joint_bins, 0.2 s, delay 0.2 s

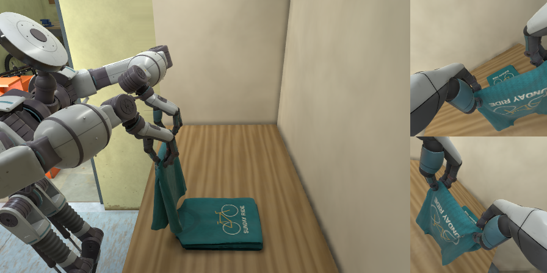R joints 145 70 -110 136 -101 65 -130, 544 -212 398, 0 -1 -100, 94 34 0, 1, tips 27 51 151, 30 75 155, 6 70 153. L joints 121 33 -83 131 69 -102 99, 547 -10 401, 0 0 -100, -100 -9 0, 3, tips 19 -49 152, 31 -73 154, 6 -72 154. Torso joints 498. Base. Camera 709 -1120 994, -1 88 -48, 100 0 -1

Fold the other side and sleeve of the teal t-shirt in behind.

127 130 127 132 122 131 138 0 128 128 128 128 128 128 128 128 128 125 128 127 131 125 130 128 0 128 128 128 128 128 128 128 128 128 128 128 128 128
